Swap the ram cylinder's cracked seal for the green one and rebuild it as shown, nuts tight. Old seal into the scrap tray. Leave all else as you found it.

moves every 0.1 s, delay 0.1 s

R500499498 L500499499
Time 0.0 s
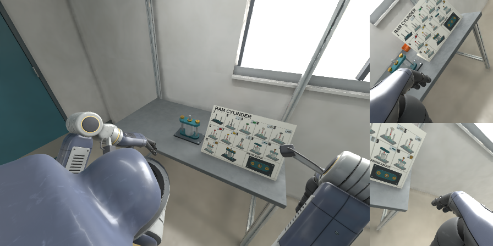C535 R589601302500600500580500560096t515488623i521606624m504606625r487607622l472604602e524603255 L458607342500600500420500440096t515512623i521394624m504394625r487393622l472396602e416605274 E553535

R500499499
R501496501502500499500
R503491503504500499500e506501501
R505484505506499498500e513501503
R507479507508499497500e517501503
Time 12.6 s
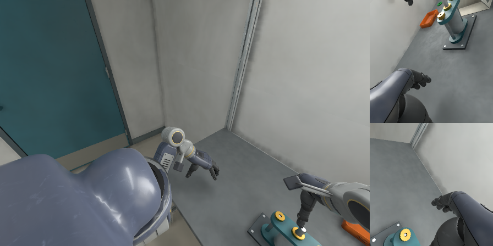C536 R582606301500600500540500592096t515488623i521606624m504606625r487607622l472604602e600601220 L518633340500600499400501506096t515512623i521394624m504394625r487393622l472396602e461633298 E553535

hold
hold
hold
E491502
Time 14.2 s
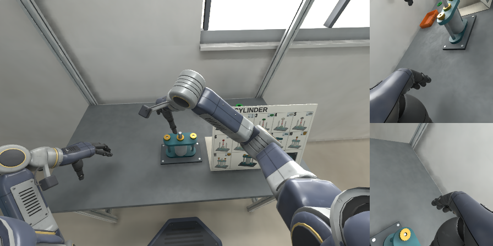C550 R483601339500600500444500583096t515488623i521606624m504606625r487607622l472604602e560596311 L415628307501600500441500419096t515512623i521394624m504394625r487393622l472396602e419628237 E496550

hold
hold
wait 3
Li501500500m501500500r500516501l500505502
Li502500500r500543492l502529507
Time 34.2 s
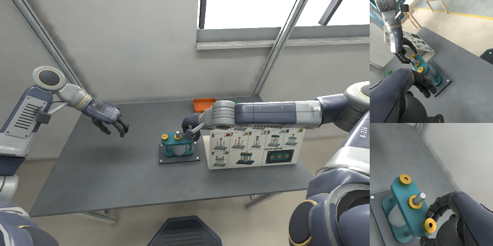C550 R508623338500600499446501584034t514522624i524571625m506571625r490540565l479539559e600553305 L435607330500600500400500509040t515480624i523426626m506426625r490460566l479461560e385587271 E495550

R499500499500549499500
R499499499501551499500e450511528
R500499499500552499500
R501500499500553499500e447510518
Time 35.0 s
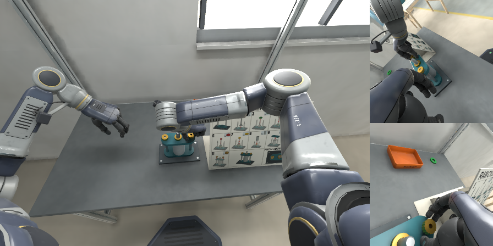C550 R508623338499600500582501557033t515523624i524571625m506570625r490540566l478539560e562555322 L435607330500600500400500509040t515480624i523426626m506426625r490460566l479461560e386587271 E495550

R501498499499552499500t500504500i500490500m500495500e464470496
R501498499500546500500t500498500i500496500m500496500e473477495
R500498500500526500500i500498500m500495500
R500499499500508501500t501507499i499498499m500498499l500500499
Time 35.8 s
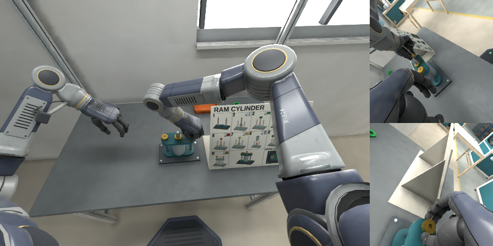C550 R507623338500600500600500497021t515529624i524565625m506565625r490540563l479539557e547542320 L435607330500600500400500509040t515480624i524426626m506426625r490460566l479461560e386587271 E495550

R501499499500443500500i499493498m500493497r500500497e519480495
R501499499500442500500t501515496i499492498m500492497r500500497l501501498
R501499499500442500500t501517495i499491498m500491497r500501497l500500498e538491495
R501499499500442500500l500500498e551502495
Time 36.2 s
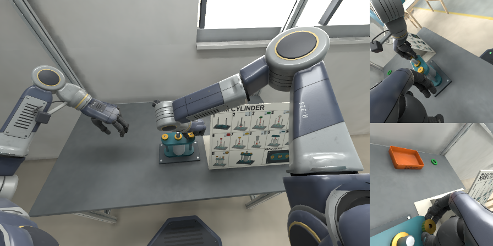C550 R508623338500600499558500581020t515529624i524564625m506565625r490540559l479540554e559533318 L435607330500600500400500509040t515480624i523426626m506426625r490460566l479461560e386587271 E495550

R501499499500443501500r500501498l500500498
R501499499500445501500r500501498l500501498
R501499499500450500500e550500481
R501500499500455500500e549510481
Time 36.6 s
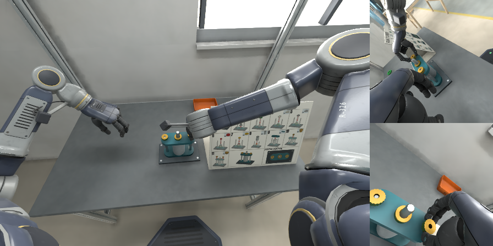C550 R507623338501600499488501599020t515529624i524564625m507565625r490541557l479541552e577533313 L435607330500600500400500509040t515480624i523426626m506426625r490460566l479461560e385587271 E495550

R501500499500460501500i498491497r499501499l500501499e543521483
R501499499500466501500e531518486
R501500499500471501500e521511489
R501500499499472500500e513506492
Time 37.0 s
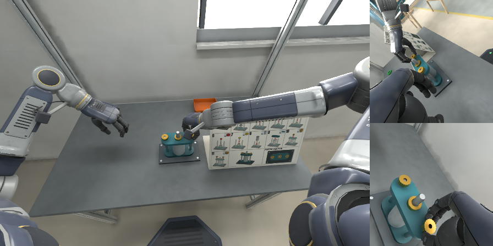C550 R508623338501600500436501577020t515529624i524564625m507565625r490542556l478542551e594538306 L435607330500600500400500509040t515480624i523426626m506426625r490460566l479461560e385587271 E495550

R501499499499473500500
R501500499500474501500
R501500499500474501500e513536498
R500499499500473500500e513554499
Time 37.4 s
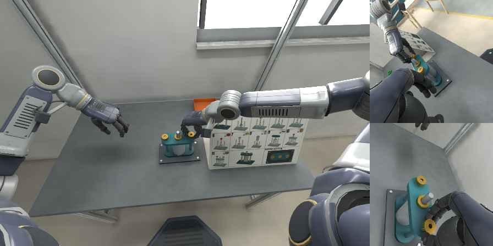C550 R508623338500600500411501545020t515529624i524564625m506565625r490542556l478542551e599541303 L435607330500600500400500509040t515480624i524426626m506426625r490460566l479461560e386587271 E495550

R500499499500474500500t501513496i499493498m499494498r500501500e505556500
R501499499500480500500t500505499i500498499m500498499
R500499499501487500500t500499500i500501500m500501500r500499500
R500499499501493500500t500498500i500502500m501502500r500499500
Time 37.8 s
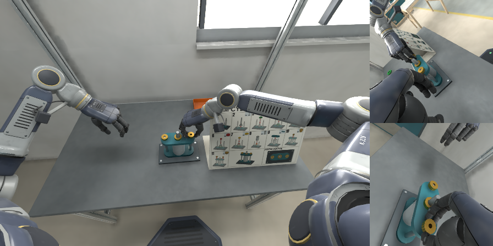C550 R508623338500600499401500514022t516529624i524565625m506566625r490543556l478542551e603561302 L435607330500600500400500509040t515480624i523426626m506426625r490460566l479461560e385587271 E495550

Rt500497500i500503500m500503500
Rt500496500i500504500m500504500
Rt500496500i500504500m500504500r500499502l500498504
Rr500499506l500499503
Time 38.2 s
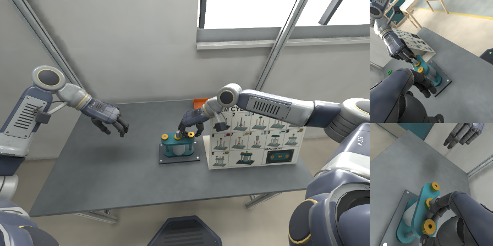C550 R508623338500600500400500510030t515525624i524569625m506569625r490542556l478542551e602563303 L435607330500600500400500509040t515480624i523426626m506426625r490460566l479461560e385587271 E495550

R500500499500509500500r500499505l501498505e501485500
R501500499500522499500l501499503
R501500499500529499500r500500502
R500499498500530500500r500500502l500500502
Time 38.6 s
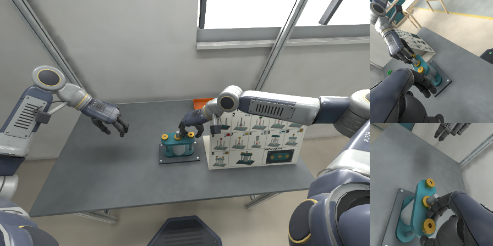C550 R508623338501600500407501536033t515523624i524571625m507571625r490540562l479539556e603553302 L435607330500600500400500509040t515480624i523426626m506426625r490460566l479461560e385587271 E495550

R500499498500530500500r500500502e496487502
R500500498500530501500r500500502l500500502
R500500499500531501500r500500502
R500499499500535500500r500500502l501500502
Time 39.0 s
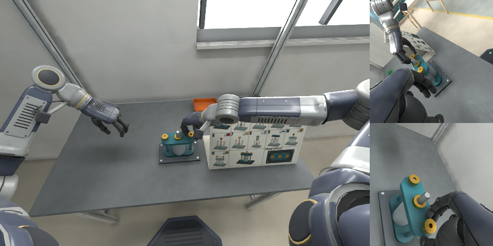C550 R508623338500600499428501569033t515523624i524571625m507571625r490540564l478539558e601549303 L435607330500600500400500509040t515480624i523426626m506426625r490460566l479461560e385587271 E495550

R499499499501541500500
R499499500501547499500e464514526
R499499500500550499500
R500500500500552499500e449512526
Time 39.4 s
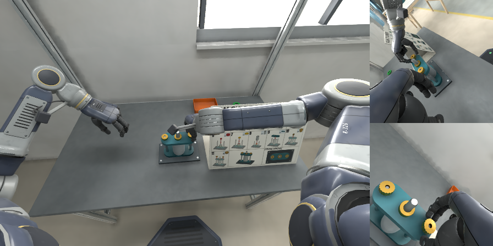C550 R508623338500600499484501599033t515523624i524571625m507571625r490540566l479539560e592555311 L435607330500600500400500509040t515480624i523426626m506426625r490460566l479461560e385587271 E495550

R500500499500553499500
R500500498500552499500e448503517
R501501497499552499500e449481512 Le500498500
R501500498499553499500t500501500m500499500e451468507
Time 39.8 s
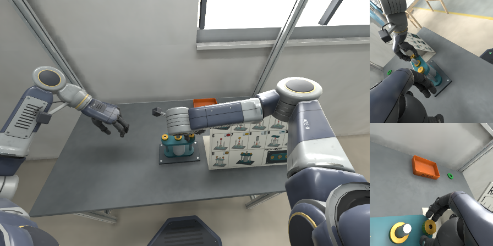C550 R508624338499600500559501581033t515523624i524571625m507571625r490540566l479539560e571560320 L435608330500600500400500509040t515480624i523426626m506426625r490460566l479461560e386587271 E495550

R501499499500553499500t500508499i499497500m500496499r500500499l500500499e457468502
R501499499500552499500t500507500i500493500m500492500r500500501l500499500e461468497
R501499499499552500500t500503500i500491500m500495500l500499500e466473495
R500498500499541500500t500497500i500496500m500496500l500500501e477482495
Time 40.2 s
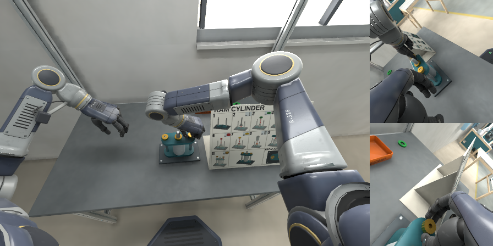C550 R508623338500600500599500515024t515527624i524566625m507566625r490540566l479539560e552545321 L435607330500600500400500509040t515480624i523426626m506426625r490460566l479461560e386586271 E495550

R500498500500519501500t501502500i500499500m500499500l500501500
R500499499500504501500t501510498i499496498m499495498r500500498l500501498
Rt501518495i499492497m499491496r500500497l501500497
R501499498499487500500t501518494i499491497m499490496r500500497l501500497
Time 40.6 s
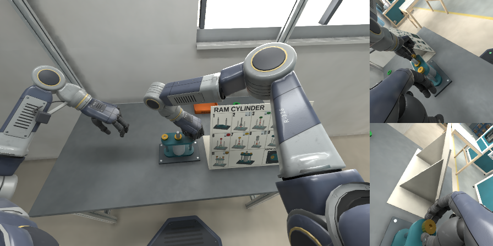C550 R507623338500600500599500488022t515529624i524565625m506566625r490540566l479539559e546541320 L435607330500600500400500509040t515480624i524426626m506426625r490460566l479461560e385586271 E495550

R501499498500464500500t501518494i499490497m500489496r500500497l501501497e505487497
R501499498500447500500t501517495r500500497e511477494
R502499498500442500500r500500497l500500498e522482495
R502499499500442500500r500500497l500500498e534492497
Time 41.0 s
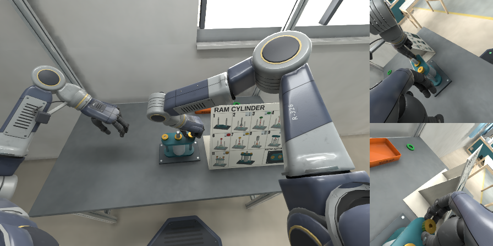C550 R508623338500600499589500545020t516530624i524564625m506565625r490540562l479540555e549535319 L435607330500600500400500509040t515480624i524426626m506426625r490460566l479461560e386586271 E495550

R501499499500443501500e545499497
R501499499500443501500t500518495m500491497r500501497l500501498
R501499499500442501500e558502487
R501499499500445501500
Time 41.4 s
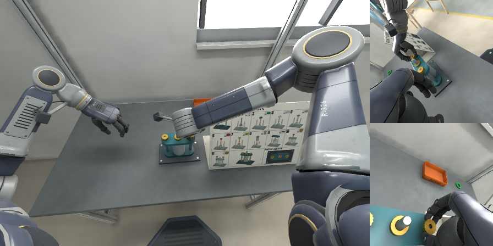C550 R508623338500600499523501597020t516529624i524564625m506564625r490541558l479541553e566533316 L435607330500600500400500509040t515480624i523426626m506426625r490460566l479461560e385587271 E495550

R501499499500451501500t500518494r500501498l500501499e551504480
R501499499500455501500e547510480
R501499499500462501500e537517484
R502500499500470501500i498491498m499490496r499501499l500500499e529516487
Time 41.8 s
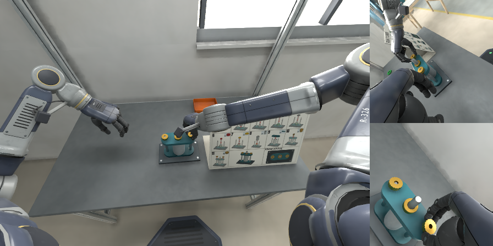C550 R508623338501600499451501587020t515530624i524564625m506565626r490542556l478542551e589535308 L435607330500600500400500509040t515480624i523426626m506426625r490460566l479461560e385586271 E495550

R501500499500473501500e520511490
R501499500500474501500e516512492
R501500500499474501500e512515495
R501500500500473500500
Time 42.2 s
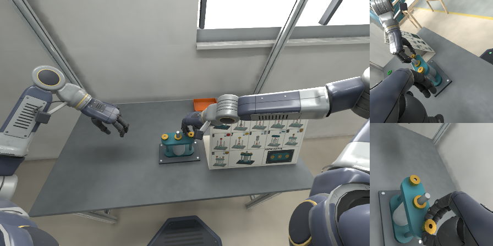C550 R508623338500600499417501556020t515530624i524564625m505565625r490543556l478542551e599542303 L435607330500600500400500509040t515480624i524426626m506426625r490460566l479461560e385587271 E495550

R501499500500473500500e512537498
R501499500500472501500e509554499
R501499500500475501500t501510497i499495498m500494498e503548500
R501499500501482500500t500501500i500499500m500499500
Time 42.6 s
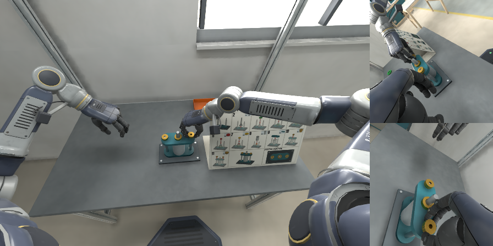C550 R508623338500600499403500523020t515529624i524564625m505564625r490543556l478542551e603555302 L435607330500600500400500509040t515480624i523426626m506426625r490460566l479461560e385586271 E495550

R500499499501489499500t500499500i500501500m500501500
Rt499498500i500502500m500503500
R501500499500499500500t499497500i500503500m500504500
Rt499495500i500506500m500505500r500499502l500499501
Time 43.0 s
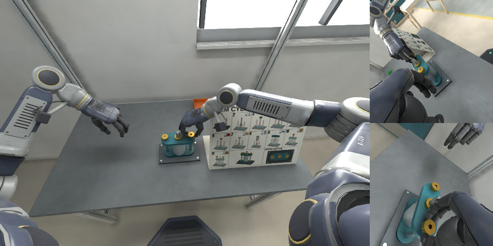C550 R508623338500600500400500510025t516526624i524566626m505567626r490543556l478542551e602562303 L435607330500600500400500509040t515480624i523426626m506426625r490460566l479461560e385586271 E495550

Rr500499504l500499504
R500500499500502500500m501502500r500498507l500499503
R500499499500512500500t500499500l501499505e501484500
R500499499500523499500r500500504
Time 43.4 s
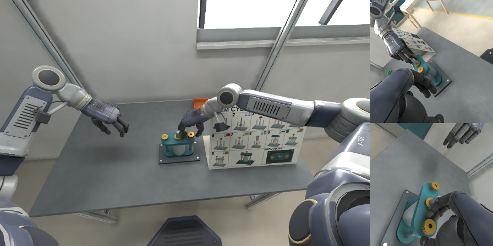C550 R508623338500600500401500513034t515522624i524572626m506571626r490540561l478540554e602563303 L435607330500600500400500509040t515480624i523426626m506426625r490460566l479461560e385586271 E495550

R501500498500529500500r500500502l500500503
R500500498500530500500r500500502l500500502e496476501
R500499498500531500500r500500502e495491503
R500499498500531500500l501500501
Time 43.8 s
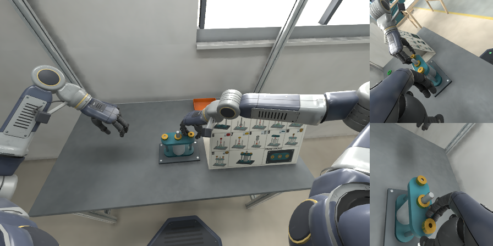C550 R508623338501600499415501553034t515522624i524572626m506571626r490540565l478540558e602550302 L435607330500600500400500509040t515480624i523426626m506426625r490460566l479461560e385586271 E495550

R500500499500532500500
R500500500500538500500
R499499500501544500500l500499501
R499498500501548500500e462512526
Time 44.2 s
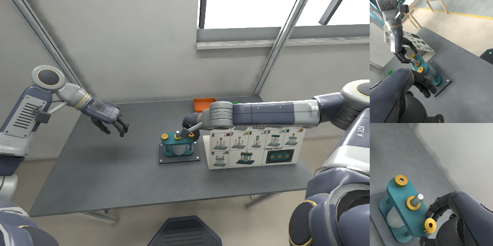C550 R508623338500600499455501589034t515522624i524572626m506571626r490541566l479540559e598553306 L435607330500600500400500509040t515480624i523426626m506426625r490460566l479461560e385586271 E495550

R500499499500550500500
R500500499500552499500e447514525
R500501499500553499500e446513521
R500500499500552499500e447497516
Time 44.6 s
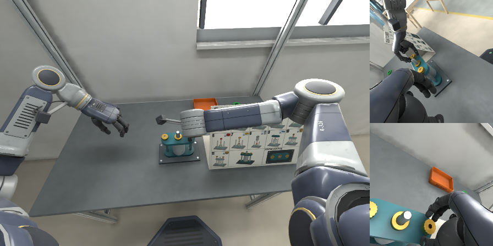C550 R508623338499600500538501592034t515522624i524572626m506571626r490541566l478539560e575560319 L435607330500600500400500509040t515480624i523426626m506426625r490460566l479461560e385586271 E495550

R501500498499552498500t500502500i500497500m500498500e449477511 Le500499501
R501499498499553498500t500504499i499497499m500497499e452468506
R501499498499553499500t500501500i500497500e458468501
R501499499500552500500t500508500i500495500m500495500e463469497
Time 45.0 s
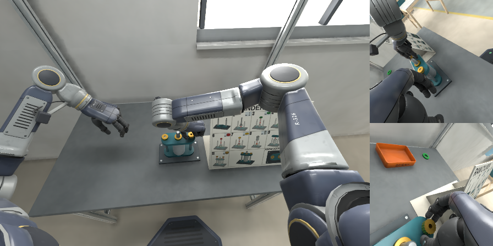C550 R508623338500600500589500547029t515524624i524569625m506569625r490541566l478539560e559552322 L435607330500600500400500509040t515480624i523426626m506426625r490460566l479461560e385586271 E495550

R501499499500551500500t500508500e468475495
R500498500500535500500t500504500i500495500m500495500e480483495
Rt501501500i499498500m500499500
R501499499499502501500t502509498i499495499m500495498r500500499l501500499
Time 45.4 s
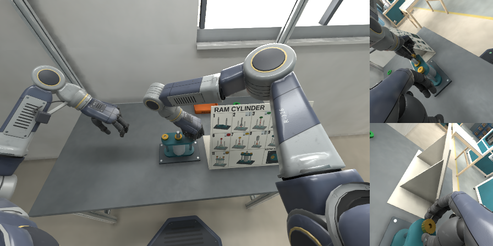C550 R508623338501600500599499488023t514528625i524565626m507566626r490541566l478539560e547541320 L435607330500600500400500509040t515480624i523426626m506426625r490460566l479461560e386586271 E495550

R501499499499499501500t503517495i499492497m499491496r500500497l501500497
R501500499500480501500t503520494i499490497m499490496
R501499499500457500500t503518494i499492497m500491496r500500497l501501497e508486497
R501499499500445500500t502515496m500492497r500500497l501501497e514480495
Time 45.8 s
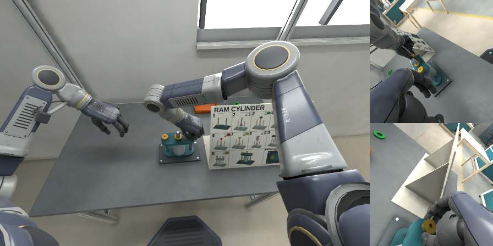C550 R508623338500600500600500509020t515529624i524564625m506565625r490540563l479539557e547540320 L435607330500600500400500509040t515480624i523426626m506426625r490460566l479461560e385586270 E495550

R502499499500442500500t502516495i498491497m500491497
R502499499500442501500t502518494i498490497m500490496r500500497l500500498e536489495
R501499499500443501500t502520493l500500498e548501496
R501499499500443500500r500501497l500500498
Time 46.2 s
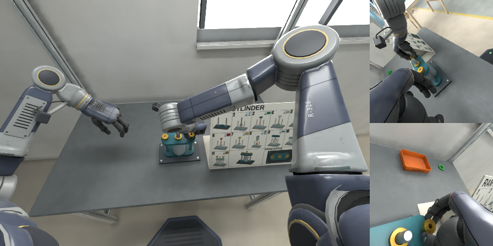C550 R508623338500600499547501588020t515529624i524564625m506564625r490540559l479540553e563533317 L435607330500600500400500509040t515480624i523426626m506426625r490460566l479461560e385586271 E495550

R501499499500443500500t501520494l500501498e558503486
R501499499501447501500
R501499499500452501500r500501498l500501499e551508480
R501499499500457501500e544512481
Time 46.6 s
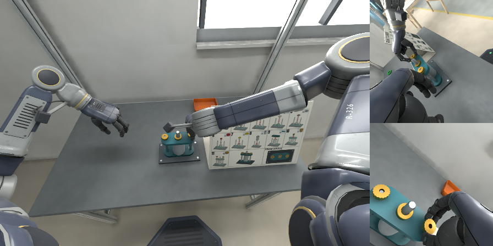C550 R508622338501600499477501597020t515529624i524564625m507564625r490541557l478541551e581534312 L435607330500600500400500509040t515480624i523426626m506426625r490460566l479461560e385586271 E495550

R501499499500464501500e534514484
R501499499500470501500e522512488
R500500499500472501500e515507491
R500499499499472500500e509503494
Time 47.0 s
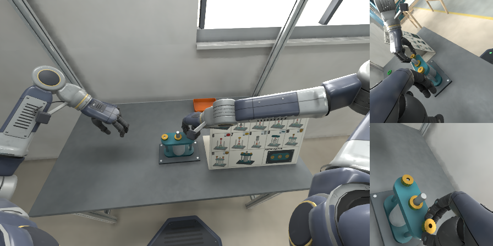C550 R508623338501600500431501572020t515530624i524565625m507565625r490542556l478541551e596539305 L435607330500600500400500509040t515480624i523426626m506426625r490460566l479461560e385586270 E495550

R501499499500473500500
R500499500500474501500e512529498
R500499500500474501500e513549499
R500499499500473501500t501516495i499492498m499492497r500501500l500501500e509557500
